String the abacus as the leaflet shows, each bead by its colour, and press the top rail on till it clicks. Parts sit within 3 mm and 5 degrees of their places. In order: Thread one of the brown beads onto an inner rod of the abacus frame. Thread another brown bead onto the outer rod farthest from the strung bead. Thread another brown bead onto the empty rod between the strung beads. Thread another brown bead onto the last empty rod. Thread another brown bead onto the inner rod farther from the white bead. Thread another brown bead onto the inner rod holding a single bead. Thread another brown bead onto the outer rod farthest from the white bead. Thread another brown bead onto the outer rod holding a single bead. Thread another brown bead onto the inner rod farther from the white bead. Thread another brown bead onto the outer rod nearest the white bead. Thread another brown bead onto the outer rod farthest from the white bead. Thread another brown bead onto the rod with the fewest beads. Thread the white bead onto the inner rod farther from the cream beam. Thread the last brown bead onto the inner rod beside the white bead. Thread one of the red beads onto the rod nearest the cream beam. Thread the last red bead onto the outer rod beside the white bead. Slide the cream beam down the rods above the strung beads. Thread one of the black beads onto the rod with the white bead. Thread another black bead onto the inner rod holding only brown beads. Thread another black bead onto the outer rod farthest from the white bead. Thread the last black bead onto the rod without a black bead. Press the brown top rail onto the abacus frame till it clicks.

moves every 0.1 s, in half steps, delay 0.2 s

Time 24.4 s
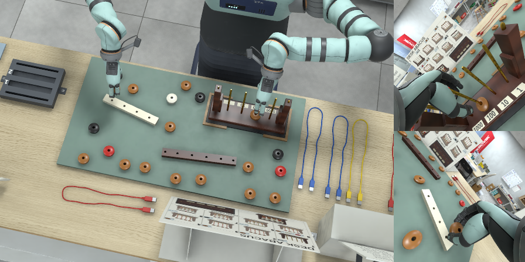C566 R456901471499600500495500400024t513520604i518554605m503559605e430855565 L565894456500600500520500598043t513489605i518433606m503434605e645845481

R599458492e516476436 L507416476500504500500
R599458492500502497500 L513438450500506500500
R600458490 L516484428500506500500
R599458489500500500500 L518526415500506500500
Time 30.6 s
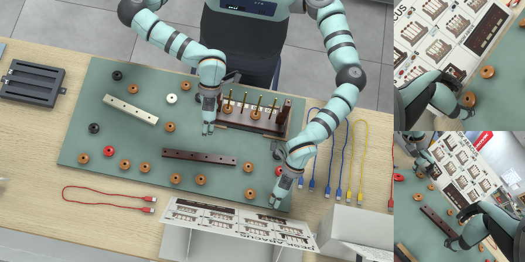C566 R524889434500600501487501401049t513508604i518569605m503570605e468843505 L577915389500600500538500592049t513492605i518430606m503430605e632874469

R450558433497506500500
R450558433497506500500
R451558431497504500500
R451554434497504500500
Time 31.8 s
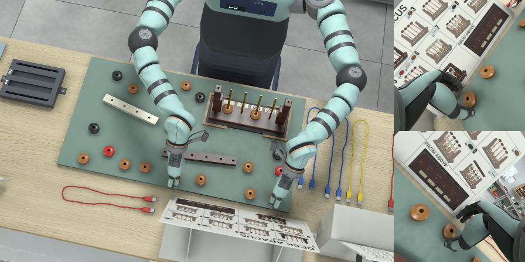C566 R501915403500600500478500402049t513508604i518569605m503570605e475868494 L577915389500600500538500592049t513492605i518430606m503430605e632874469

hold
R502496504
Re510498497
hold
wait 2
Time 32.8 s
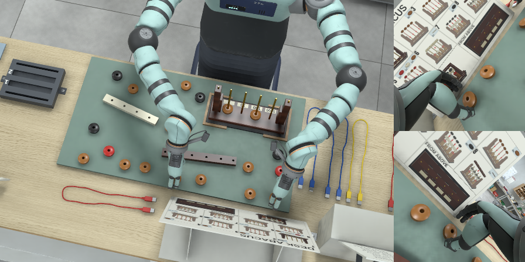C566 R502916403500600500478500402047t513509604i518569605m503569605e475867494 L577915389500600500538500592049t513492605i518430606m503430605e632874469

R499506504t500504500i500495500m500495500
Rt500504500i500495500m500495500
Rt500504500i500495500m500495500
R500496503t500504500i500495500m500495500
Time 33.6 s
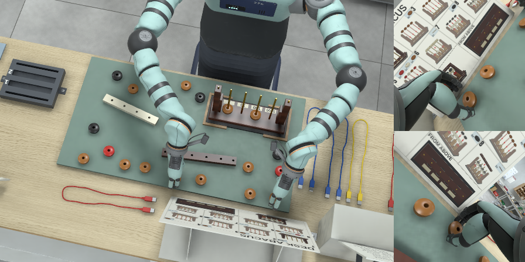C566 R502920403500600500478500402028t513517605i518557606m503558606e474869494 L577915389500600500538500592049t513492605i518430606m503430605e632874469

R522434528t501516496i500492498m500494498
R540424548t501516496i499490497m500492497
R552422559
R555428564e502448514
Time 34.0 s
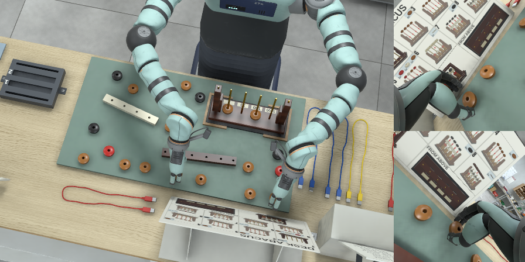C566 R504911406500600500478500402025t513520604i518556605m503559605e473864496 L577915389500600500538500592049t513492605i518430606m503430605e632874469

R557432565e507448515
R557432565e511452512
R557432565503498500500e517456510
R560432564e522450513
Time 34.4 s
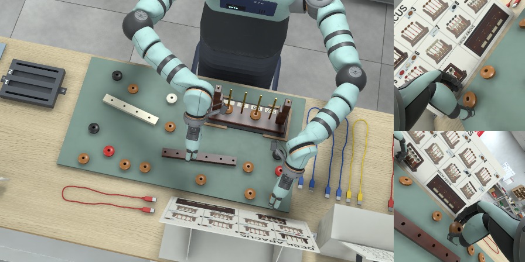C566 R516896419500600499478499402025t513520604i518555605m503558605e472852500 L577915389500600500538500592049t513492605i518430606m503430605e632874469

R562436568e524452515
R564442572
R567456574
R571468577
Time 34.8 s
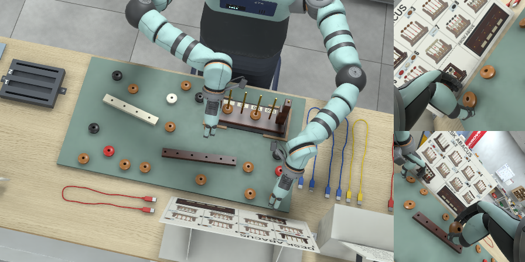C566 R529882432500600500479500402025t513520604i518555605m503558605e475840504 L577915389500600500538500592049t513492605i518430606m503430605e632874469

R573480581
R571492580
R559498566
R543500550
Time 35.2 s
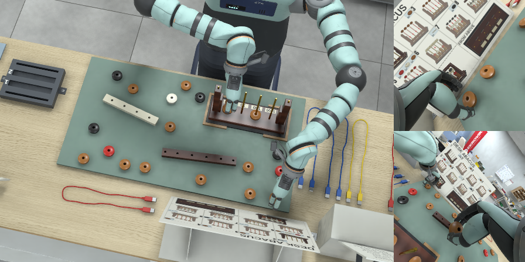C566 R544875449500600500479500402025t513520604i518555605m503558605e482831507 L577915389500600500538500592049t513492605i518430606m503430605e632874469

R522498528
R506498509500498500500
hold
hold
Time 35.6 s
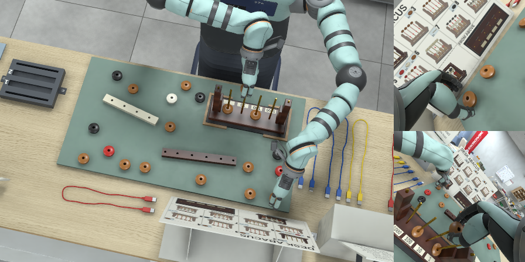C566 R554875459500600500479500402025t513520604i518555605m503558605e488826509 L578915389500600500538500592049t513492605i518430606m503430605e632874469

R499496504
R499496504
R498496503
R498496503t500516496m501492498
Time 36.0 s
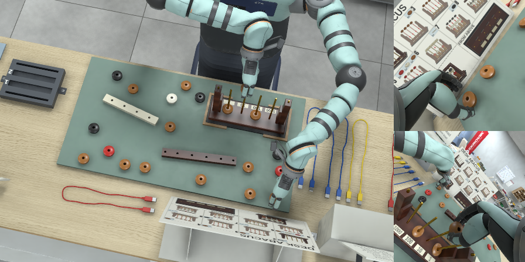C566 R554876459500600500480500402025t513520604i518555605m503558605e488826509 L577915389500600500538500592049t513492605i518430606m503430605e632874469

hold
hold
R500502503 L499510504t500494500i500504500m500505500
R502510501 L498524503
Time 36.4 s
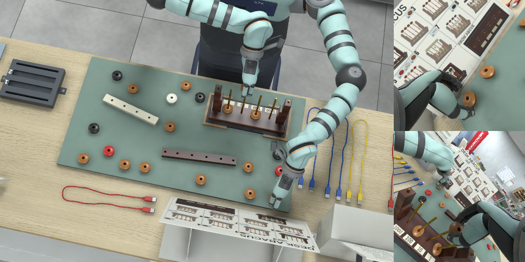C566 R554875459500600500480500402025t513520604i518555605m503558605e488826509 L577915389500600500538500592049t513492605i518430606m503430605e632874469

R502518501 L498524503t500494500i500505500m500505500
R502526501 L498514503t500495500i500505500m500505500
R500538503 L499504504i500506500m500505500
R498548503 Lt500496500i500506500m500505500
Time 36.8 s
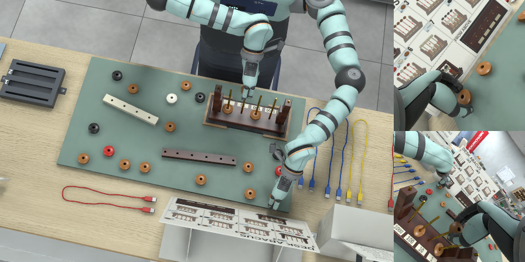C566 R554879459500600500480500402025t513520604i518555605m503558605e489827509 L577920389500600500538500592038t513486605i518435606m503435605e632877469

R498558503 Lt500496500i500506500m500505500
R499560504 Lt500495500i500506500m500505500
R499550504 Lt500500499i500501499m500502500
R498534503 Lt500493498i500505498
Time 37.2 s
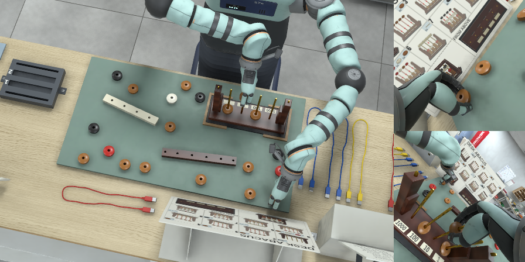C566 R554891459500600500480500402025t512520604i518555605m503559606e489831505 L577921389500600500538500592029t513483605i518441606m503441605e632877469

R499516504 Lt500486497i500508498m500502499
Lt501482495i499511497m501504498
Lt501483496m501505498
Li499511497m501506498
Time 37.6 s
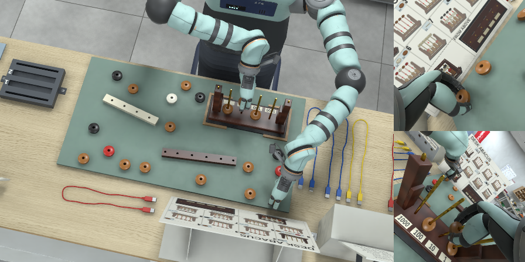C566 R554898459500600500480500402025t512520604i518555605m503559606e489834503 L577921389500600500538500592026t513481604i518443605m503441605e632877469

hold
Lt502484496
L499494504
hold
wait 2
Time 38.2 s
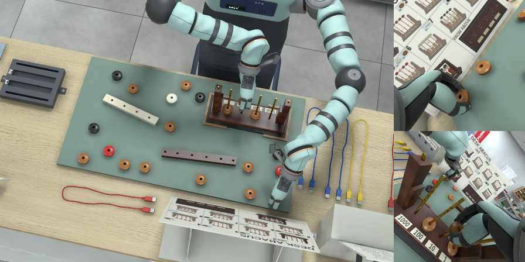C566 R554898459500600500480500402025t512520604i518555605m503559606e489834503 L577921389500600500538500592026t513480604i518443605m504441605e632877469

R498498503t501508499i500496499m500496499
Rt500501500i500499500m500499500
R500498503t500499500i500501500m500501500
Rt500499500i500501500m500502500
R498494503t500498500i500502500m500502500
R498488503t500497500i500503500m500502500
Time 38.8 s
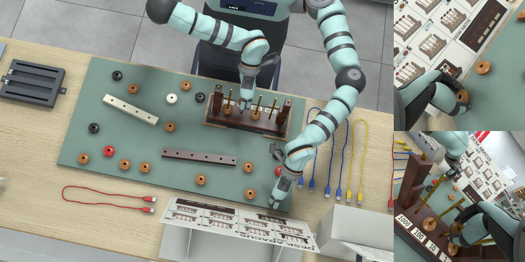C566 R555898459500600500480500402028t512518604i518557605m503560606e489834503 L577920389500600500538500592026t513480604i518443605m504441605e632877469

R499474502t500492500i500511500m500508500
R499454502t500491500i500511500m500509499 L499492504
R498428503 L500478507
R497410500m500503499 L499460512
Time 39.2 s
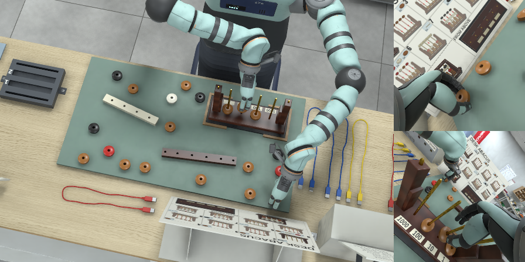C566 R554894459500600500480500402039t512513605i518564605m503566606e489833503 L577920389500600500538500592026t513480604i518443605m504441605e632877469

R487414484500498500500 L497444525
R475434463500496500500 L498436540
R463480442500494500500 L498436555
R455522429500494500500 L495434565500498500500
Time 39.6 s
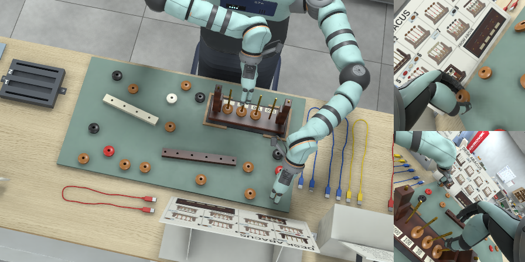C566 R553877456500600500481500402049t512508604i518570605m503571605e488827508 L577912392500600500538500592026t513480604i518443605m504441605e634873470

R454546426498494499500 L495434573e535454520
R456554430497496500500 L495432577
R457556436497496500500 L495432580503498500500
R459560437498494499500 L497434581
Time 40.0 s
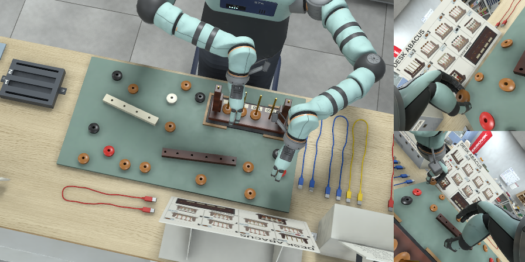C566 R543882440500600501485501401049t512508604i518570605m503571605e483835504 L577898406500600499537501593026t513480604i518443605m504441605e643864474

R458560434498494499500 L496436583
R458560431497494500500 L494438584503498500500
R460558432497494500500 L495444590
R458558434497494500500 L495452594t503484496m500507497
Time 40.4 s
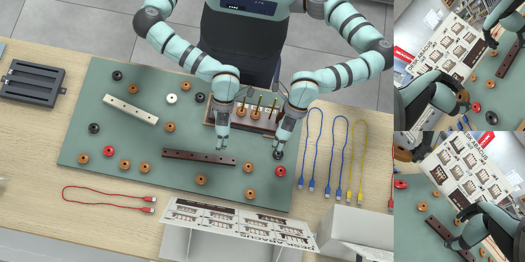C566 R534895425500600501489501401049t512508604i518570605m503571605e479848498 L576884424500600499536501593026t513480604i518443605m504441605e650855479

R460558435497494500500 L497464598
R459556437498494499500 L497476598503498500500
R468548448 L496488585
R478536462497498500500 L495496565
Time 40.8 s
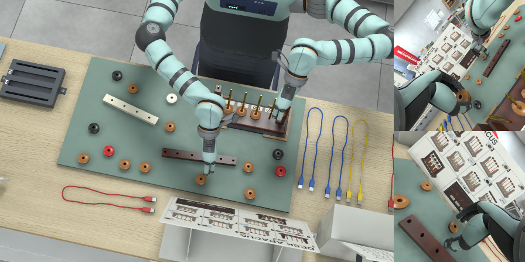C566 R525908410500600501494501400049t512508604i518570605m503571605e481860494 L576876444500600499535501594025t514481604i518443605m503442604e655847485

R488518482 L496496537
L498496513
R499498502
Lt500484496m500505499
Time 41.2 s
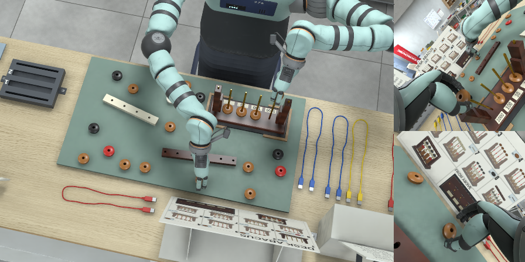C566 R521915403500600501495501400049t512508604i518570605m503571605e485868491 L575875455500600500534500594025t515481604i518443605m503442604e657843489

hold
hold
hold
hold
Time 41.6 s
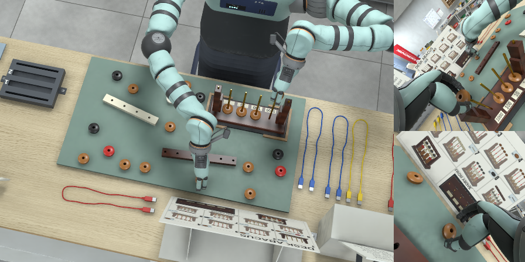C566 R521915403500600500495500400049t512508604i518570605m503571605e485868491 L575875455500600500534500594025t514481604i518443605m503442605e657843489

L499498502
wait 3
R499512504t501506500i500495500m500495500 L498504503
R498526506 L496512502
R499524504i500495500m500495500 L497520500
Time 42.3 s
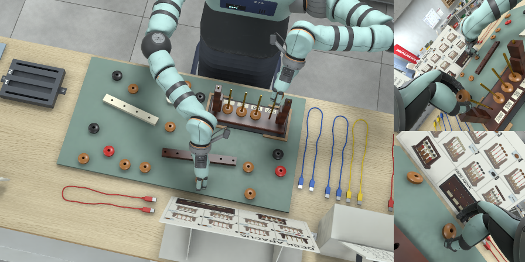C566 R521915403500600500495500400049t512508604i518570605m503571605e485868491 L575876455500600500534500594025t514481604i518443605m503442605e657843489

R500514503t500504500i500495500m500495500 L499524502
Rt500504500i500495500m500495500 L500534503t499484496m501506498
R499498504t500504500i500495500m500496500 L499548504
Rt500504500i500495500m500496500 L498558503
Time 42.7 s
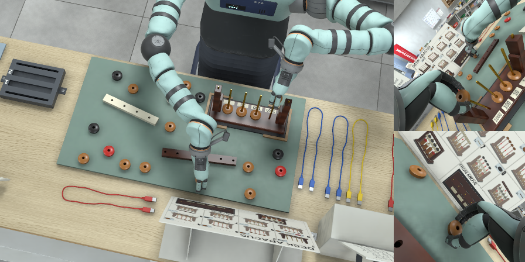C566 R521921403500600500495500400036t513515605i518563605m503564605e484871491 L575881455500600501534500594025t514481604i518443605m503442605e657845488

Rt500504500i500495500m500496500 L499560502
Rt500504500i500495500m500496500 L499548502
Rt500501500i500499500m500501500 L500532503
Rt500507499i500496499m500499500 L499514504
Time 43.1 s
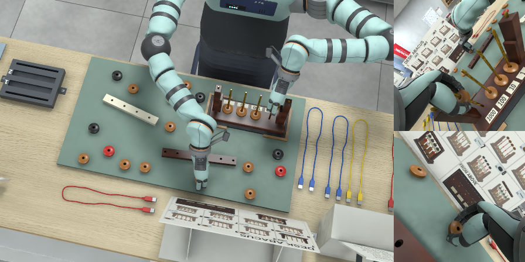C566 R521921403500600500495500400028t513518605i518558605m503559605e484871491 L575894455500600500534500594025t512481604i518443605m503442605e657851486

Rt501514497i499493498m500497499
Rt501517495i499490497m500495498 L499498502
Rt501515496m500494498 Lt502484496i500510498
R499494504t501516496i500488497m501492498 Lt502488497i500507498m500505498
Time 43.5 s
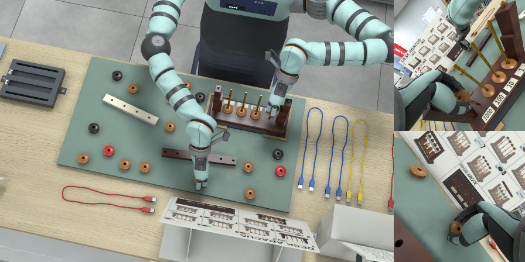C566 R521921403500600500495500400026t513520604i518557605m503560605e484871491 L575898455500600500534500594025t512481604i518443605m503442605e658853485

R499480504 Lt500496499i500502499m500502499
R501464508 L500498503t499500500i499499500m500499500
R511450520i499490497m500493498 Lt499501500i499499500
R522440531 Lt500501500i500498500m500498500
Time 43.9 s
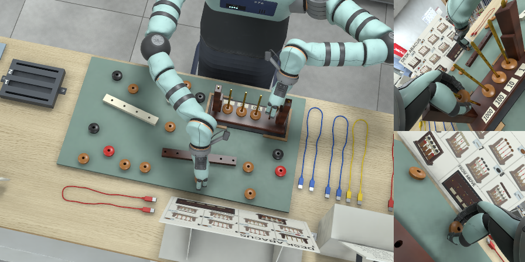C566 R521918403500600500495500400025t513520604i518556605m504559605e484870491 L575898455500600501534500594027t513482604i518443605m503441605e658853485

R532436542 L499492502t500502500i500498500m500497500
R537436551e495454511 L499488502t500505500i500493500m500494500
R541438556e499450512 L499472504t500509500i500489500m500491500
R545440558 L499450504i500491500
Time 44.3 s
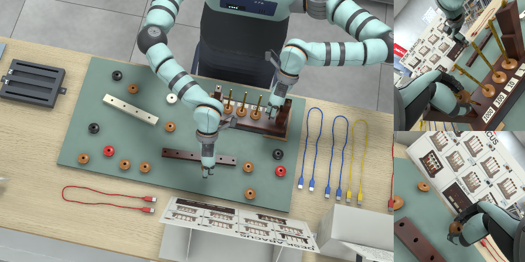C566 R527906410500600500495500400025t513520604i518555605m503559605e482863493 L575897455500600501534500594032t512484604i518440605m503438605e658853485

R545440561 L500424503
R547440562 L506406502
R547440562501502498500 L535416503
R548440561 L568438501
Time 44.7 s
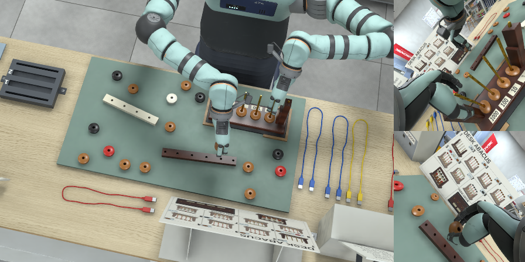C566 R537893422500600500495500400025t513520604i518555605m503559605e481852496 L575885455500600500534500594048t512492604i518430605m503430605e658848487

R549442562 L592462499
R551442563 L602480498
R550444565 L603480499498500499500
R550452567 L596474499
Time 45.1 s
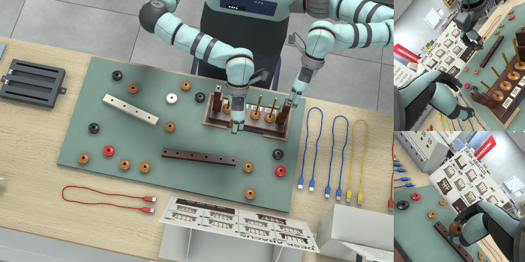C566 R547881435500600499494499400025t513520604i518555605m503559605e484842500 L591874454499600500535500594049t512492604i518430605m503430605e667846496

R552468571 L576470500
R554486570502502501500 L554470499
R541506556 L527480500
R530516541
